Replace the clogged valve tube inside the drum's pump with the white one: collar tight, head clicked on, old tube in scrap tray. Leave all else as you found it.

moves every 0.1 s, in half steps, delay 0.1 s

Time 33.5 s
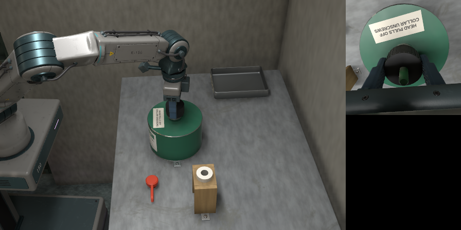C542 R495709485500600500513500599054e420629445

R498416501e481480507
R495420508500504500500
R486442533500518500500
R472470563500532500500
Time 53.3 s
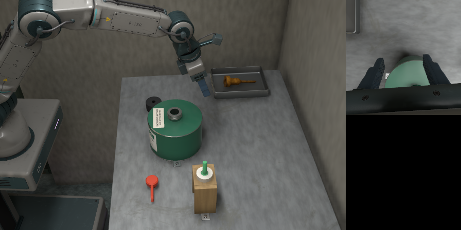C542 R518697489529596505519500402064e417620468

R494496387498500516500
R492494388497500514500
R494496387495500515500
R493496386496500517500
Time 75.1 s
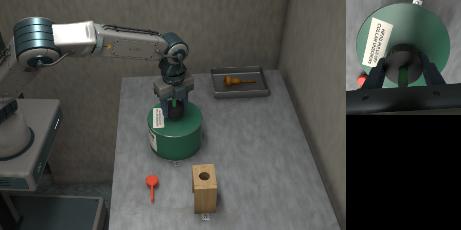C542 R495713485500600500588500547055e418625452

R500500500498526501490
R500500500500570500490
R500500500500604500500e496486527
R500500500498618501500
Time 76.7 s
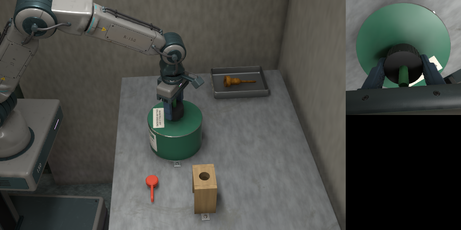C542 R494713485500600500433500426055e415617475

R502500496499622503500
R502500496498620501500
R502500496499620503500
R502500496501620502500e503502519
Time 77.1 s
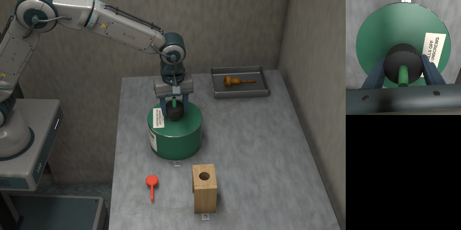C542 R495713485501600500400501500055e415617481

R502500496499620503500
R500500496499620503500
R500500496501596502500
R500500496501552502500
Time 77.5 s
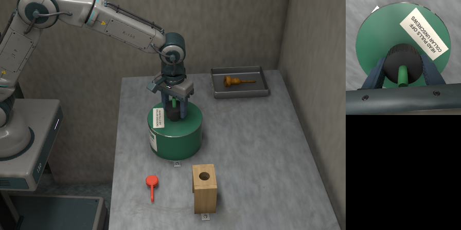C542 R495713485501600500432501573055e415617485

hold
hold
hold
R498500497501498502514
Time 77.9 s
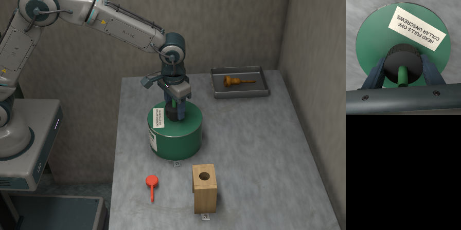C542 R495713485501600500443500582055e415617486

hold
hold
hold
R500500500500476500500
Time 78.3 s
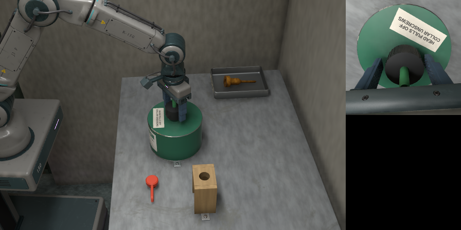C542 R495713485500600500442500582069e415617486

R500500500500432500500
R500500500500396500500
R500500500500380500500
R500500500502380499500
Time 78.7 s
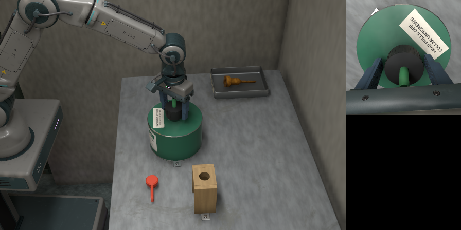C542 R495713485500600500406500534069e415617482

R500500500502380499500
R500500500500380500500e503502465
R500500500500380500500
R500500500500380500500
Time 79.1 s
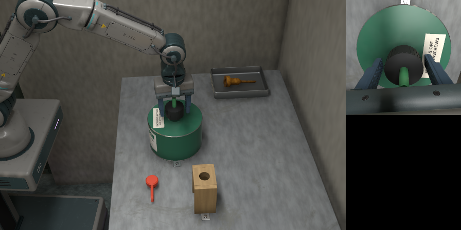C542 R495713485500600500412500453069e415617476

R500500500500380500500
R500500500500380500500
R499500498501380502500
R499500498501380502500
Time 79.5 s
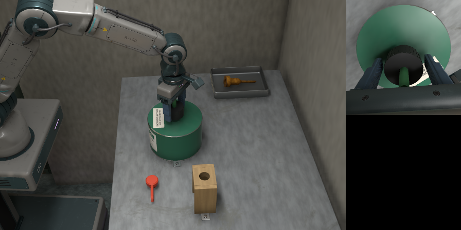C542 R495713485500600500465500406069e416618470

R500500500500380500500
R500500500502380499500
R500500500502380499500e504510462
R499500498500380500500
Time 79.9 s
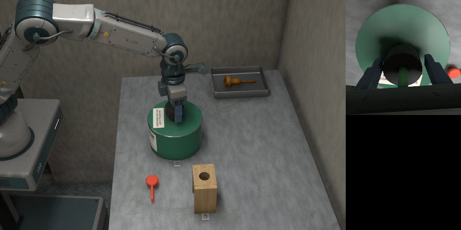C542 R495713485500600500555500417069e417620464

R499500498500380500500
R500500500500380500500
R500500500500382500500
R500500500500382500500
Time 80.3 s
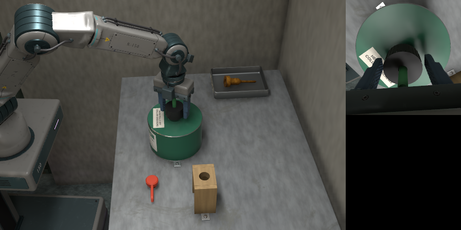C542 R495713485500600500599500485069e418622457

R500500500503380501500e507522460
R500500500503404501500
R502500499500450500500
hold
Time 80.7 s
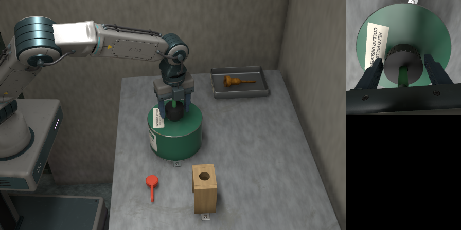C542 R495713485500600500589500546069e419625451

hold
R499500498500500500460
R499500498500500500460
R500500500500500500460
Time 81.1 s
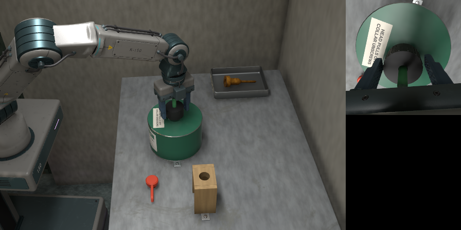C542 R495713485500600500588500547056e419625452

R500500500500500500490
R500500500500526500490
R500500500500570500490
R500500500500604500500
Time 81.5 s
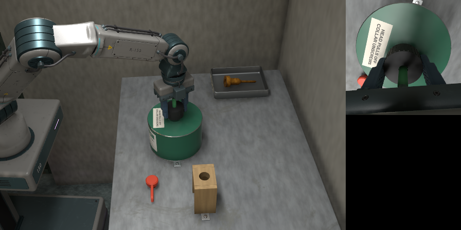C542 R495713485500600500593500537055e418624453

R500500500500618500500e496484531
R500500500500620500500
R503500501498620501500
R503500501498620501500
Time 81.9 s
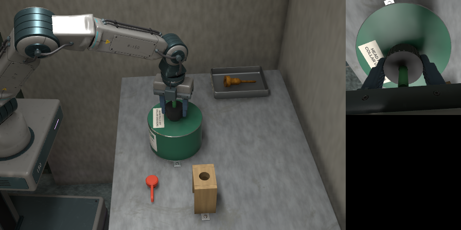C542 R494713485500600500586500449055e417621460

R503500501498620501500
R503500501498620501500
R504500500498620501500
R504500500498620501500
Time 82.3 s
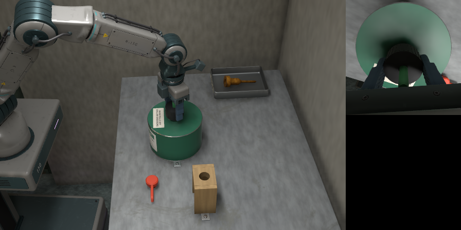C542 R494713485500600500520500402055e416619467

R504500500498620501500e500498526
R503500498498620501500
R505500497498620501500
R505500497499620503500
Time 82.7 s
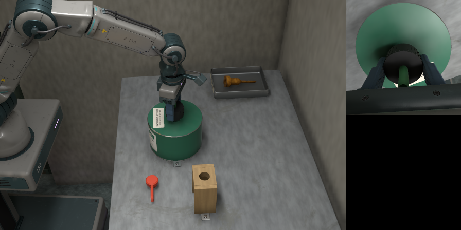C542 R494714485501600500450501413055e415618473

R505500497499620503500
R502500496499620503500
R502500496498620501500
R502500496499622503500
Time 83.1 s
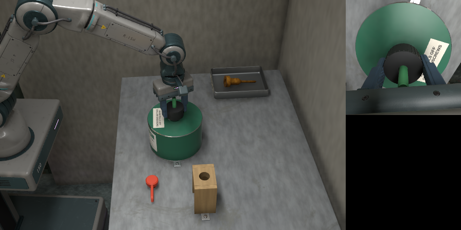C542 R494714485501600500401501489055e415617479

R502500496499622503500
R501500494499620503500e504502521
R500500496499620503500
R500500496499596503500
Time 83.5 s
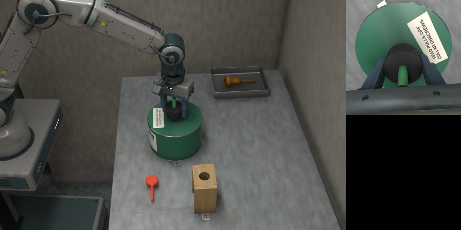C542 R495714485501600500425501566055e415617484

R500500496499552503500
hold
hold
hold
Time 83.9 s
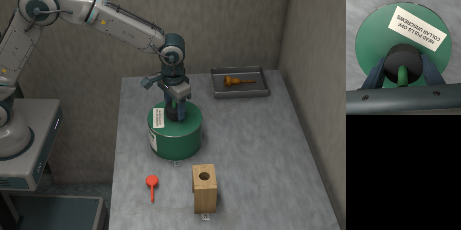C542 R495714485501600500443501582055e415617486

R498500497501498502514
hold
hold
hold
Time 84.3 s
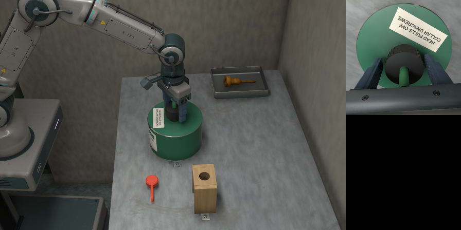C542 R495714485501600500442500582069e415617486

R500500500499474503500
R500500500500430500500
R500500500500396500500
R500500500500382500500
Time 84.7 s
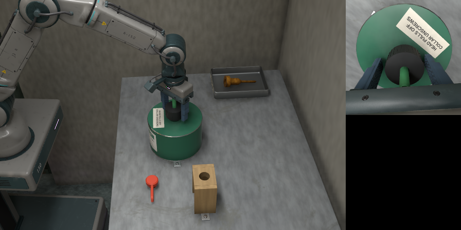C542 R495714485500600500415500553069e415617483

R500500500500380500500
R500500500501380502500
R499498498502380499500
R500500500502380499500e502502466
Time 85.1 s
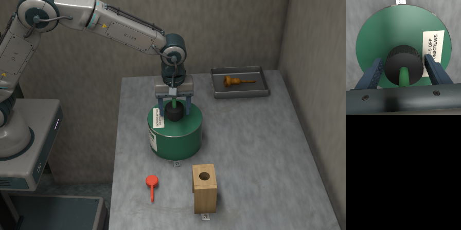C542 R495714485500600500407500462069e416617478

R500500500500380500500
R500500500500380500500
R500500500500380500500
R499500498500380500500
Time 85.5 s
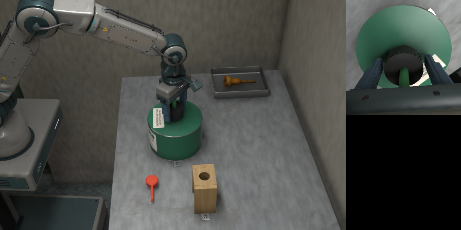C542 R495714485500600500456500410069e416618472

R500500500501380502500
R500500500501380502500e505510463
R500500500500380500500
R499500498502382499500
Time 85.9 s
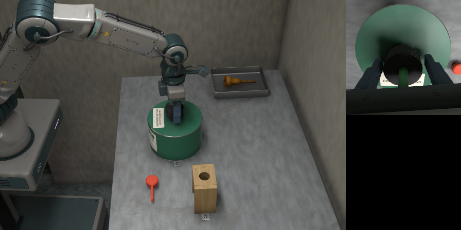C542 R495714485500600500537500407069e417620465

R498500501502382499500
R500500500500380500500
R500500500500380500500
R500500500500380500500e507518460
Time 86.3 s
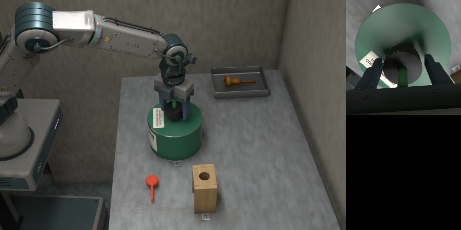C542 R495714485500600500594500465069e418622459

R499500498500380500500
R499500498500380500500
R500500500500406500500
R500500500501450502500
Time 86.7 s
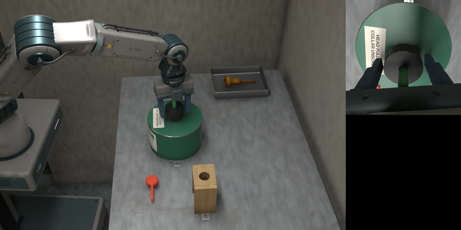C542 R495714485500600500589500545069e419625452

hold
R500500500500498500500
R500500500500500500460
R500500500500500500460
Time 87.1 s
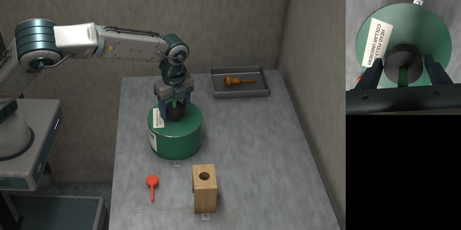C542 R495714485500600500588500547055e419626451

R500500500500502500460
R500500500500502500490
R500500500500526500490
R500502500500568500490
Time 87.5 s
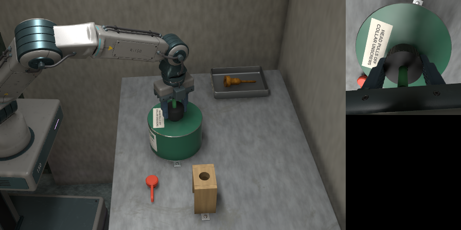C542 R495714485500600500591500542054e419625452

R500502500500604500500
R500502500500618500500
R500502500500620500500
R502502499498620501500e496488531
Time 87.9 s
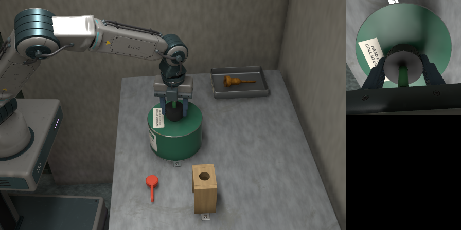C542 R494714485500600500595500468055e418622459

R502502499498620501500
R502502499498620501500
R503502501498620501500
R504502500498620501500
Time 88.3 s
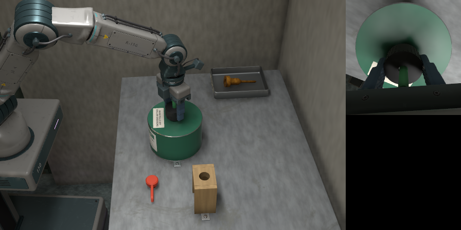C542 R494714485501600501540500408055e416619465

R503502498498620501500
R503502498499620503500
R503502498499620503500e502498525
R503502498499620503500
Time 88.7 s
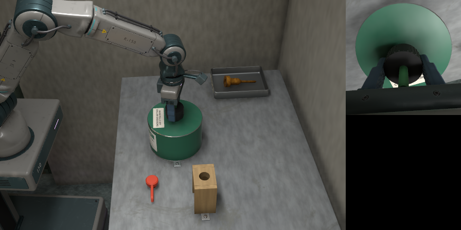C542 R494714485501600500459501409055e416618472

R503502498499620503500
R503502498499620503500
R502502496499620503500
R502502496499620503500
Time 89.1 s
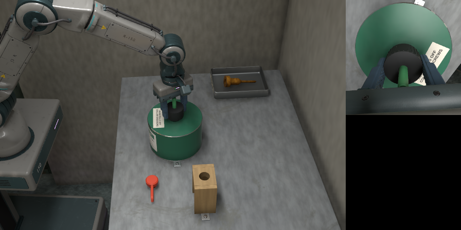C542 R494714485501600500405501469055e415617478

R502502496499620503500
R502502496501620502500
R501502497501622502500
R501502497502620503500e503504519
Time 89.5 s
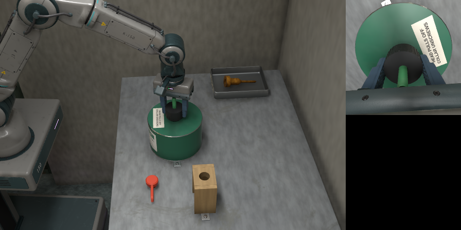C542 R495714485501600499413501550055e415617484

R501502497502596503500
R501500497502554503500
hold
R502500499
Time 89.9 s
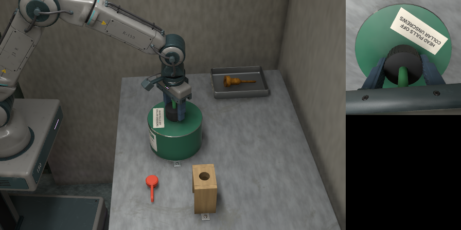C542 R494714485500600500438500578054e415617486

hold
R502500499500512500518
hold
hold
hold
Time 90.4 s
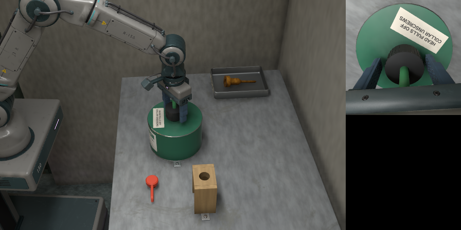C542 R495714485500600500441500581072e415617486

R500496500
R500466500500496500500
R500432500500488500500
R499404498500480500500
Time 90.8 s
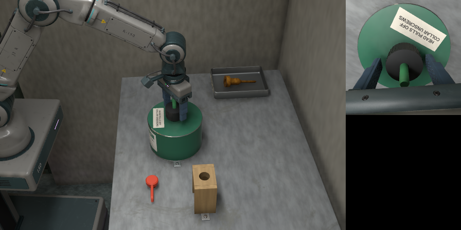C542 R495708485500600500439500579072e413616486

R497402495501474502497
R487426473501468502500
R477460446500466500500
R466496417500466500500
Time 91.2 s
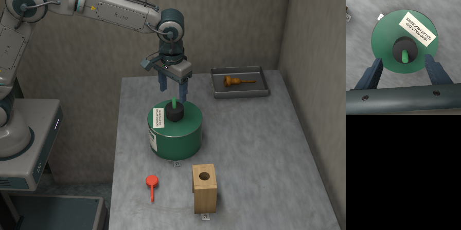C542 R492693478500600500422500563069e407612482

R460514402500466500500
R455524393500466500500
R455528393500466500496
R458540398500464500500
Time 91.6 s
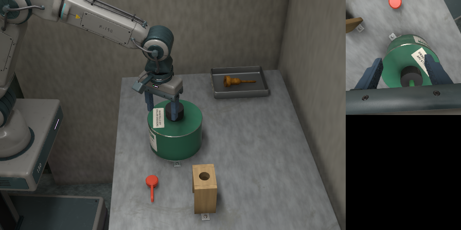C542 R484697459500600500411500545065e402609475

R464556407500460500500
R469576422500458500500
R475592443500458500500
R484606465500460500500
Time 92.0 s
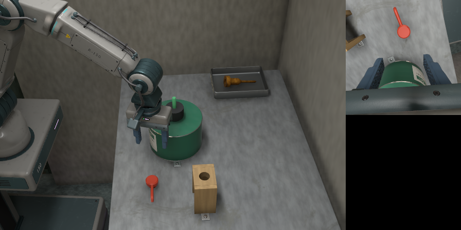C542 R477711443500600500402500518065e404611468

R493608481500464500497e540528467
R497594492500470500500e536528472
R499570498500478500500e529522479
R499538503
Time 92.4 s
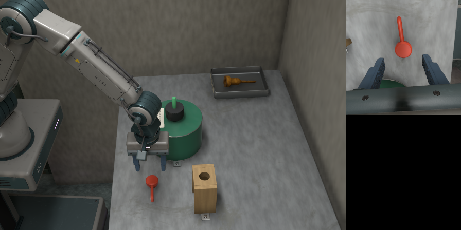C542 R476730441500600500400500497062e412616463

hold
R500500500499500498500
hold
R500500500500500500500
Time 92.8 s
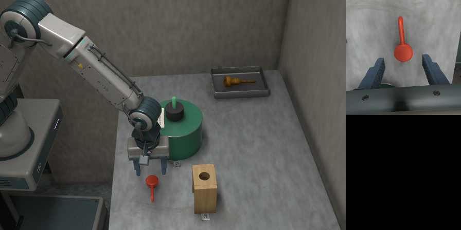C542 R476732441500600500400500495062e412617463

hold
hold
R500526500
R500554500
R500566500
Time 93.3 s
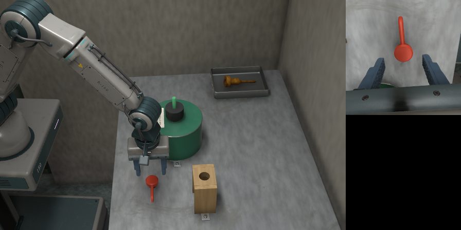C542 R476735441500600500400500495062e415619462

R500554500
R498530501
R500512500
hold
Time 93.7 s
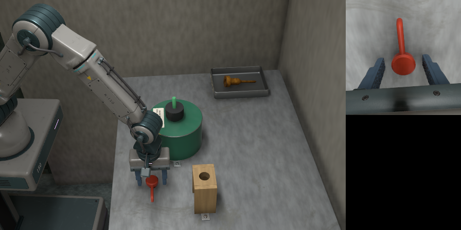C542 R476744441500600500400500495062e419622461

R500500500500500500460
R500500500500500500460
R500500500500500500460
R500500500500500500490
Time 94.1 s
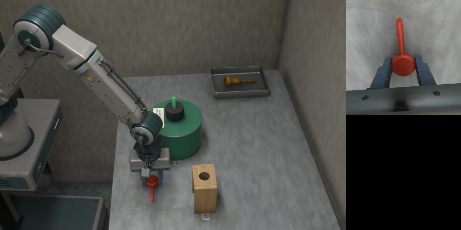C542 R476744441500600500400500495036e419622461

R500500500500500500490
R500500500500500500490
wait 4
R500470500
R500436500
R500406500
R498396501
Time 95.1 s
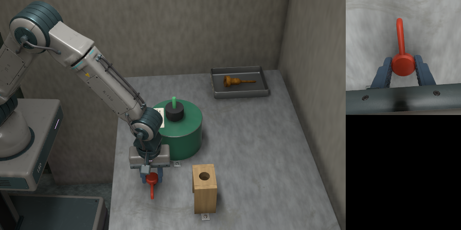C542 R476736441500600500400500495036e413617463

R501390502
R503390508
R507394519
R515400533
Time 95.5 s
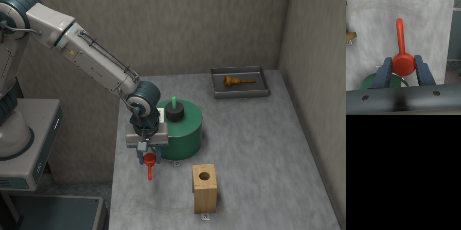C542 R477712443500600500400500495036e404611467

R522412552
R528428570
R535446584
R539460594
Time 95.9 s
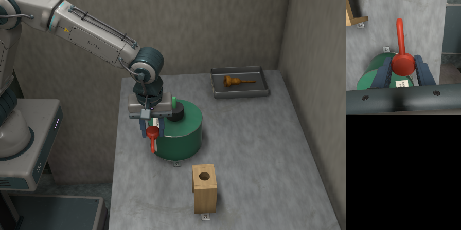C542 R481697453500600500400500495036e401609472

R541472597
R542478599
R540480595
R538484588
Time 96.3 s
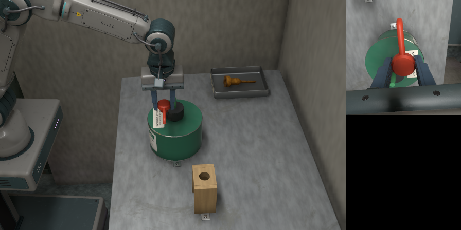C542 R491691475500600500400500495036e406611478

R527504564500502500500
R516522540
R506522517
hold
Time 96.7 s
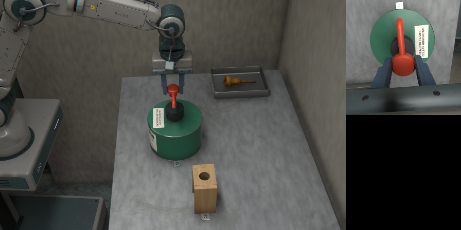C542 R495693485500600500400500496036e410613481

R500502500
hold
hold
R499508498
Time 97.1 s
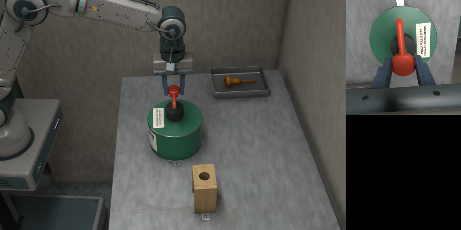C542 R495694485500600500400500496036e410613481

R499516498
R500520500e505504492
R500518500
R500512500
